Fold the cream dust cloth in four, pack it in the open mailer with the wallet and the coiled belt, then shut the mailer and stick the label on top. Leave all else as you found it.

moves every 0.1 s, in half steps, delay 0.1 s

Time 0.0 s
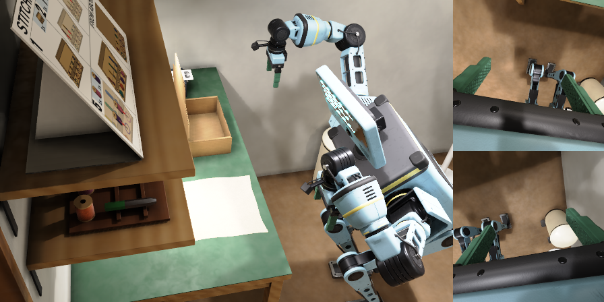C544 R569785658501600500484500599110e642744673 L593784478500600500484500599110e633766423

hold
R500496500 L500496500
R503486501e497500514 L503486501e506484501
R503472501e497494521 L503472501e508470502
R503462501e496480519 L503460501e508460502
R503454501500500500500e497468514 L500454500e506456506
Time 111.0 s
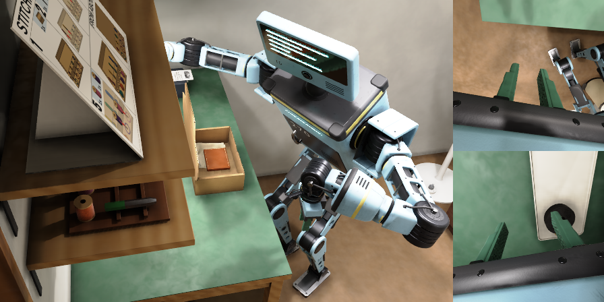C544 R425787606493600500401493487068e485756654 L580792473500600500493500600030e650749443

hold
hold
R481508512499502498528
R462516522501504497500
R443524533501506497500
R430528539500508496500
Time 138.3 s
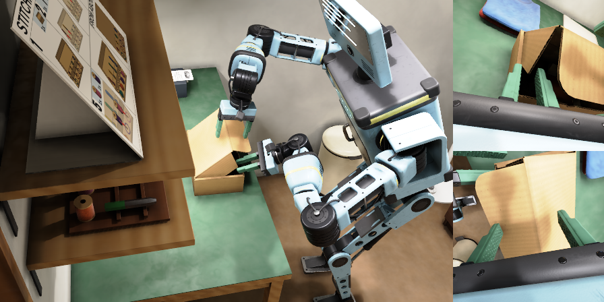C544 R524771550485599495403484479086e547726628 L530787527413548505491475596022e584763451

L500502448538528459500e585454402
L489500448538526462500e579452420
L476502458535522466500
L468502468531520471500
L460506473528518473500
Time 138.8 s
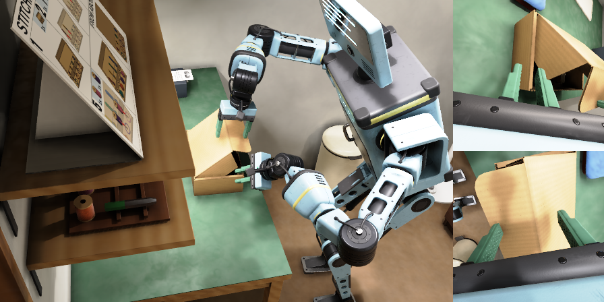C544 R524771550484599495404484479086e547726628 L528788515439567542498446584022e603752429

L452508476526518474500e493508507
L446508482526518474500e481532519
L444510486526518474500e468542532
L439512489524516478500
L434514492522516479500
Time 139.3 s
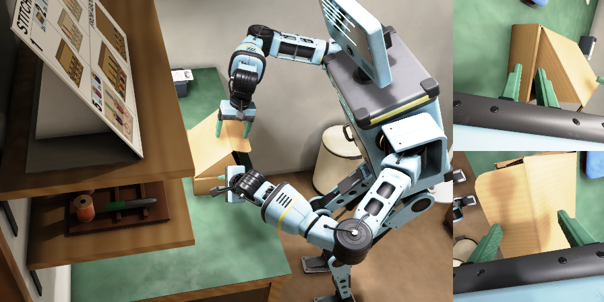C544 R524771550485599495403484479086e547726628 L514791510464566566495428569022e600755431

L431514496519514481500
L433512502515510486500
L435514505511506491500
L438516506507504493500
L446520520506502494500
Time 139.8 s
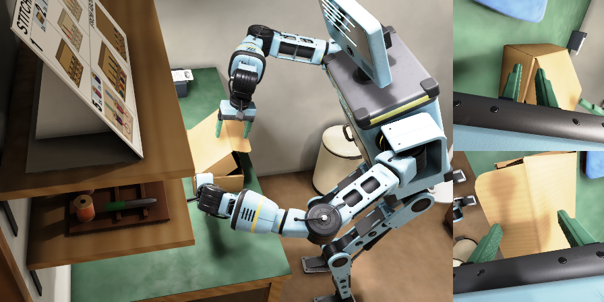C544 R524771550485599495403484479086e547726628 L497794510481559578491419558022e584760449

L452526537504502495500
L460528549502502496500
L471530563
L486534568
L501528554
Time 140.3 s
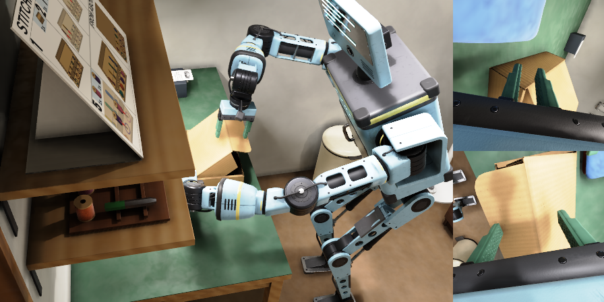C544 R524771550485599495403484480086e547726628 L488801523485557581489418556022e572759473

L511518536e507512493
L513510520e511508479
L513506513
hold
hold
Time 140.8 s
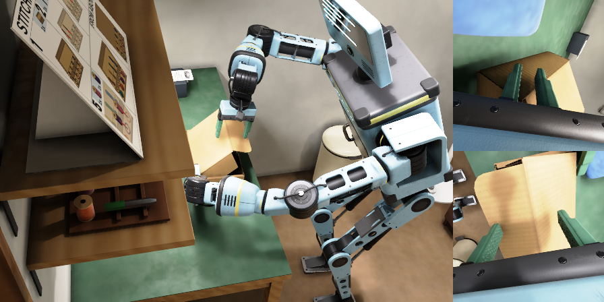C544 R524771550485599495403484479086e547726628 L490805531484557580490418556022e573762473

hold
R496510500501500497500
R494520499503500489500
R494530499503500486500
R493536500503500486500
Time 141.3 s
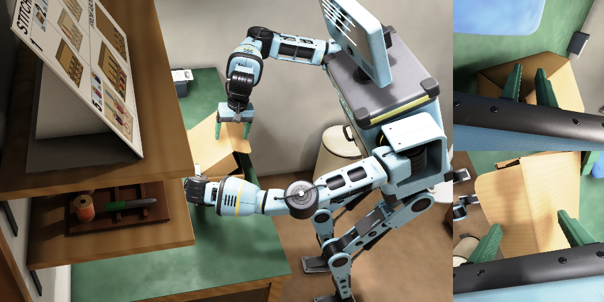C544 R523774550491599496403490479086e547727627 L490805531484557580490418557022e573762472

R489538497502500492500
R483538496 L502502503
R478532495
R477532493
R478532495499500506500
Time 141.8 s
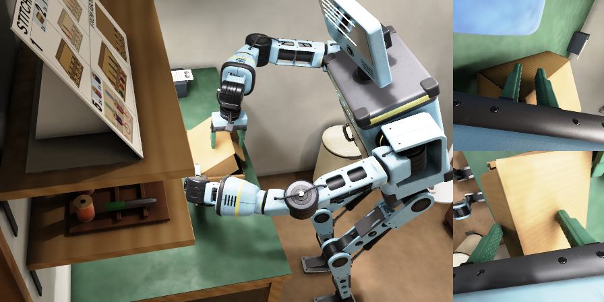C544 R520782549496600498402496479086e546732624 L490805531484558580490418557022e573762472

R483534496496500509500
R496532498495500515500
R510530501495500518500
R514526503494500513500e500504519
R515518502497500507500
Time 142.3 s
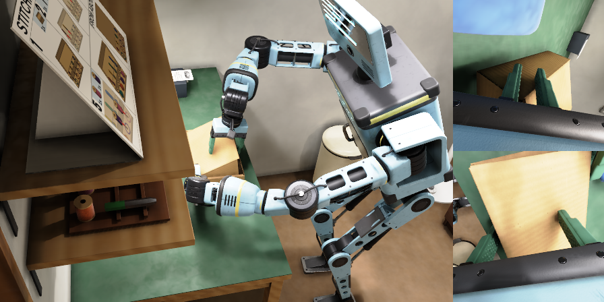C544 R519789549485599495403484479088e546736626 L490805531484557580490418557022e573762472

R510512501
hold
hold
hold
R509504504502500492522
R515502505502500485500
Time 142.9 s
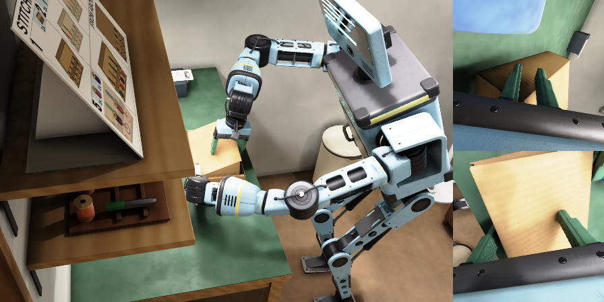C544 R520791549482598495404482479088e546736627 L490805531484557580489418556022e574763472

R516502507503500479500
R516502507505500478500
R513508506505500478500
R508516502504500483500
R503526501501500497500
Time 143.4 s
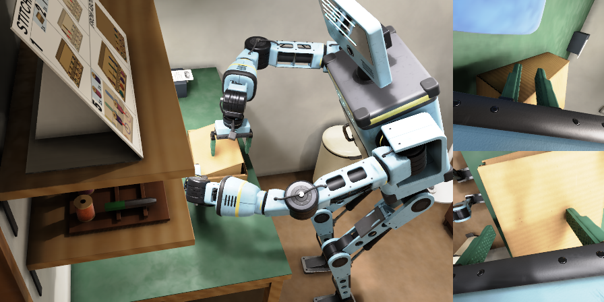C544 R524791550499600497402498479110e546737626 L490805531484557580489418556022e574763472

R500530500497500511500
R498530501498500515500
R498528501497500514500
R498524501498500508500
R498520501498500504500
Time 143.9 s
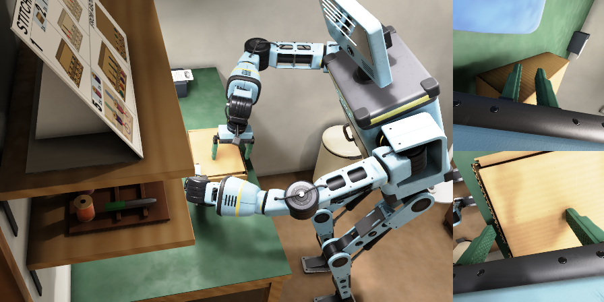C544 R524797550488599496403487479110e546739628 L490805531484557580489418556022e574763472

R498514501
R497508499500500500500
R492498498499500506500
R485492498497500511500
R482492497498500508500
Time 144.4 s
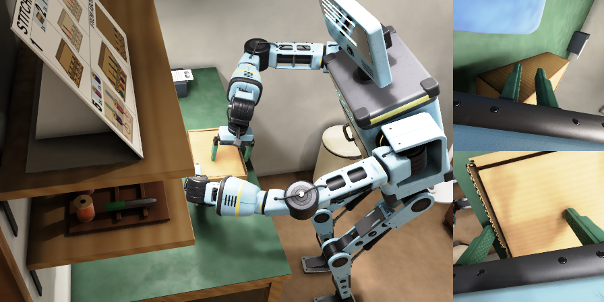C544 R523798550484598495404483479110e546740628 L490805531484557580489418556022e574763472

R486498497
R492500498e500492496
hold
R497500499499500503500
hold
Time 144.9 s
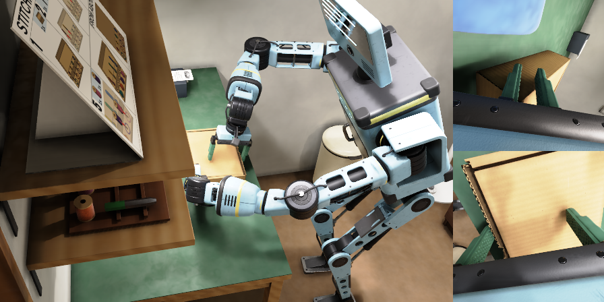C544 R521798549481598494404481479110e546739628 L490805531484557580489418556022e574762472

hold
hold
R494500499
R492500498
R489500497
R489500497
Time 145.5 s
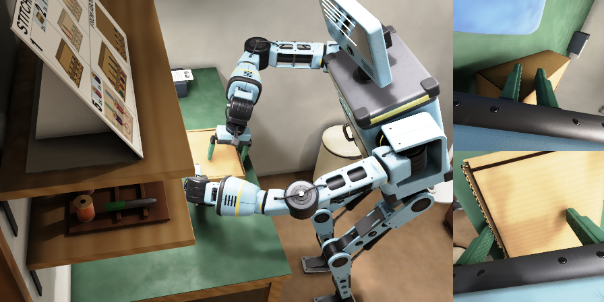C544 R520798549481598494404480479110e546739628 L490805531484557580489418556022e574762472

R489500497
R489500497
R486500497
R500500500500500500500 L500500500
hold
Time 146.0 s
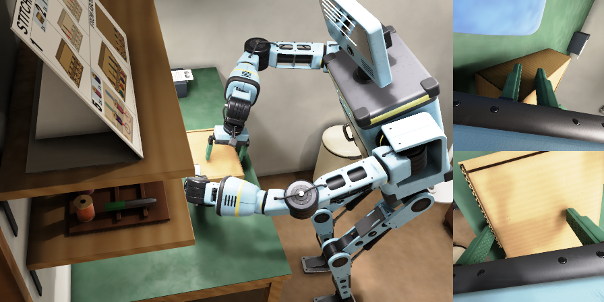C544 R518798549482598495404481479110e546739627 L490805531484558580490418557023e574762473

R502500499
hold
hold
hold
R513496501498502501500
R521494503
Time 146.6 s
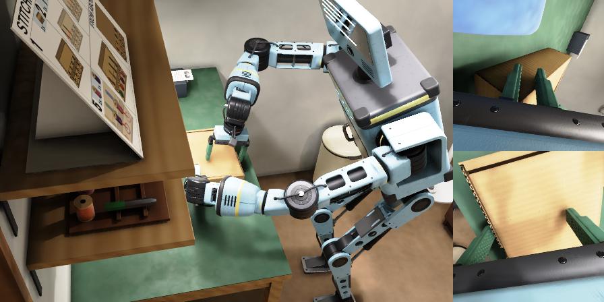C544 R519797549481598494404481479110e546739627 L490805531484557580489418556022e574762473

R517494504
hold
hold
hold
R505472508500500500460 L493492493500500500478
R509444522498500501460 L489482486
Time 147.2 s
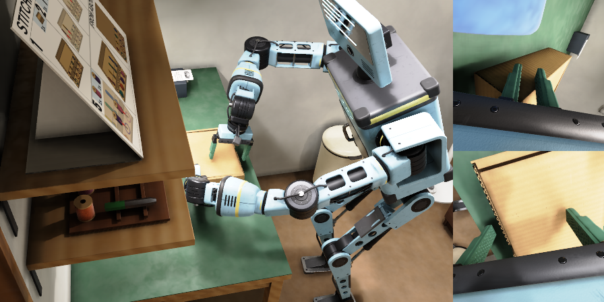C544 R522797549481598494404480480110e546739629 L490805531484557580489418556022e574762473

R504434545493500507460 L487472480
R495444567484500512460 L490470473
R475462589475500520460e535494631 L498460459
R464482601469502526467e552510644 L508452445498500501500
R461492607468506527500e570522645 L519446441496506505500
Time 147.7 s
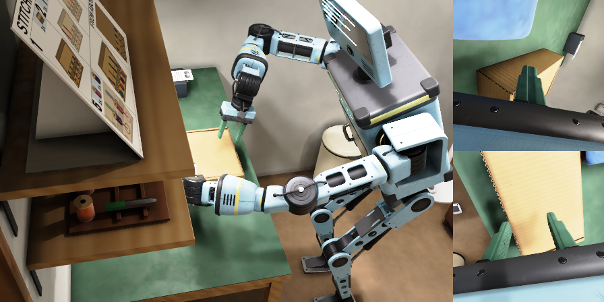C544 R521783563471594483407469483049e551734649 L488798524484557580489418556000e572758472

R461494607468508527500e584526638 L527446445495512510500
R460494610470510528500 L529456468492520517500
R463494610473512529500 L530466491488528522500
R465496614478512528500 L530478507484532524500
R466498616482510528500 L528484511484532527500
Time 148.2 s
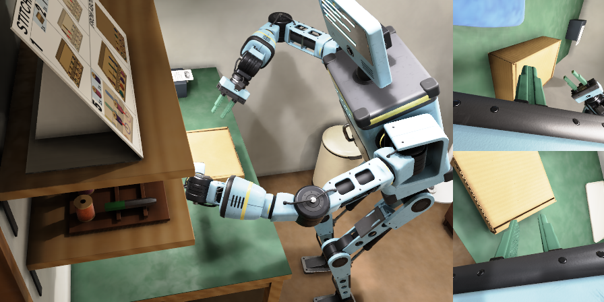C544 R511781593446575462418443502030e574740683 L494785513488561578507422562000e576753459

R468500615488510529500 L526486515486532527500
R471502615490508530500 L523488518485532526500e503482493
R474506617495506529500 L524490520485530526500
R475508619501506528500 L524490520485530526500
R479510617505504527500 L523490518484532527500
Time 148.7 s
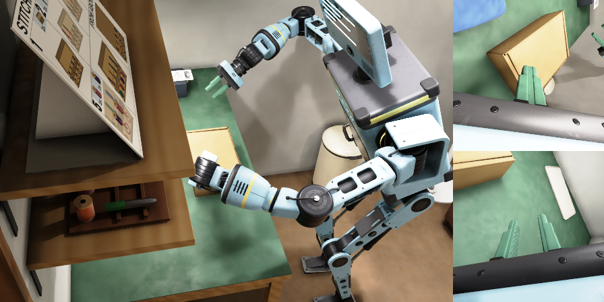C544 R503781624426553459437424515030e600740699 L501781517494569572544437564000e577750456

R481508616510500527500 L522488519484532527500
R485512616513498525500 L523490518485532526500
R486512613515496521500 L523490518487530525500
R491510584512496516500 L516492514490522518500
R493504554508498509500 L510496508493514511500
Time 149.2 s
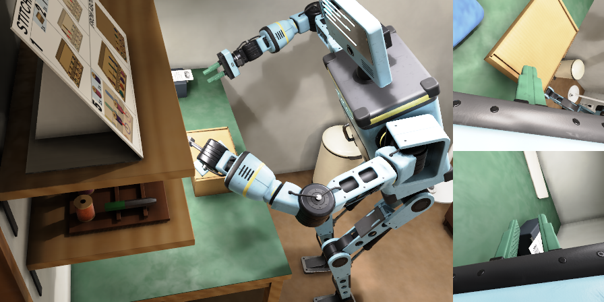C544 R499784655415538463456410507030e613737703 L507778522496578563575461553000e578747454

R494502539507498507500 L506498506494510509500
R495504536508498505500e500488500 L506496506495510508500e502498499
R496506535508498505500 L507496507495510508500e502490496
R497508537508496505500 L508498505495510508500e501492497
R492512555511496507500 L510494508494514513500
